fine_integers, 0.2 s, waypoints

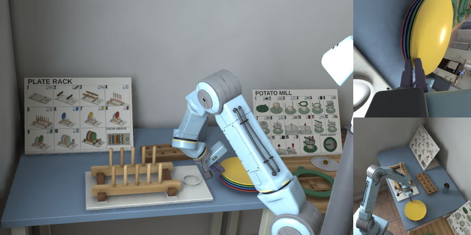R 415 -216 900, -45 -55 -70, -46 -53 71, 5. Camera -153 886 1638, 52 -75 -40, -80 -60 6
41545,-21579,90049,22244,-8288,-3273,524

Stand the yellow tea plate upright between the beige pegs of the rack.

42343,-20644,90156,22337,-8288,-3294,0
